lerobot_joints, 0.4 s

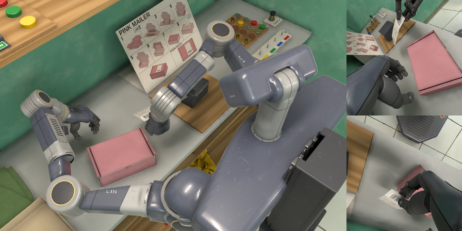R joints 7 103 -91 102 80 -95 -71, 440 -13 186, 84 -21 -50, -49 11 -87, 0, tips 15 41 124, 23 52 125, 7 52 125, -10 42 57, -22 41 51. L joints 32 86 -75 50 113 -94 -81, 569 181 158, 1 3 -100, 20 98 3, 39, tips 15 -20 124, 21 -74 126, 4 -74 126, -12 -75 122, -27 -76 109. Torso joints 545. Base. Camera -130 490 1117, 43 -46 -78, -74 -68 -1
{"right_j1.pos": 6.8, "right_j2.pos": 102.6, "right_j3.pos": -90.7, "right_j4.pos": 102.5, "right_j5.pos": 80.4, "right_j6.pos": -94.5, "right_j7.pos": -71.1, "right_grip.pos": 0, "right_thumb_x.pos": 15.1, "right_thumb_y.pos": 41.2, "right_thumb_z.pos": 123.8, "right_index_x.pos": 23.4, "right_index_y.pos": 51.9, "right_index_z.pos": 125.4, "right_middle_x.pos": 6.6, "right_middle_y.pos": 51.9, "right_middle_z.pos": 124.9, "right_ring_x.pos": -10.3, "right_ring_y.pos": 42.0, "right_ring_z.pos": 56.7, "right_little_x.pos": -21.7, "right_little_y.pos": 41.2, "right_little_z.pos": 51.1, "left_j1.pos": 32.0, "left_j2.pos": 86.4, "left_j3.pos": -75.5, "left_j4.pos": 50.0, "left_j5.pos": 112.7, "left_j6.pos": -94.1, "left_j7.pos": -81.0, "left_grip.pos": 41, "left_thumb_x.pos": 15.1, "left_thumb_y.pos": -19.8, "left_thumb_z.pos": 124.0, "left_index_x.pos": 21.0, "left_index_y.pos": -73.9, "left_index_z.pos": 125.7, "left_middle_x.pos": 4.1, "left_middle_y.pos": -74.1, "left_middle_z.pos": 125.7, "left_ring_x.pos": -12.0, "left_ring_y.pos": -74.9, "left_ring_z.pos": 121.7, "left_little_x.pos": -27.4, "left_little_y.pos": -76.4, "left_little_z.pos": 109.4, "t1.pos": 544.8, "forward.pos": 0.0, "left.pos": 0.0, "turn_left.pos": 0.0}

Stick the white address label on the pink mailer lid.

{"right_j1.pos": -19.2, "right_j2.pos": 99.1, "right_j3.pos": -98.7, "right_j4.pos": 79.1, "right_j5.pos": 76.4, "right_j6.pos": -96.5, "right_j7.pos": -62.3, "right_grip.pos": 0, "right_thumb_x.pos": 16.5, "right_thumb_y.pos": 53.7, "right_thumb_z.pos": 118.8, "right_index_x.pos": 21.6, "right_index_y.pos": 44.7, "right_index_z.pos": 122.5, "right_middle_x.pos": 5.5, "right_middle_y.pos": 46.4, "right_middle_z.pos": 121.9, "right_ring_x.pos": -10.2, "right_ring_y.pos": 42.8, "right_ring_z.pos": 55.8, "right_little_x.pos": -21.5, "right_little_y.pos": 41.7, "right_little_z.pos": 50.6, "left_j1.pos": 32.0, "left_j2.pos": 86.4, "left_j3.pos": -75.4, "left_j4.pos": 50.1, "left_j5.pos": 112.7, "left_j6.pos": -94.1, "left_j7.pos": -81.0, "left_grip.pos": 41, "left_thumb_x.pos": 15.3, "left_thumb_y.pos": -19.7, "left_thumb_z.pos": 123.9, "left_index_x.pos": 20.9, "left_index_y.pos": -73.3, "left_index_z.pos": 125.7, "left_middle_x.pos": 4.1, "left_middle_y.pos": -74.3, "left_middle_z.pos": 125.8, "left_ring_x.pos": -12.1, "left_ring_y.pos": -74.7, "left_ring_z.pos": 121.7, "left_little_x.pos": -27.4, "left_little_y.pos": -76.3, "left_little_z.pos": 109.4, "t1.pos": 544.4, "forward.pos": 0.0, "left.pos": 0.0, "turn_left.pos": 0.0}
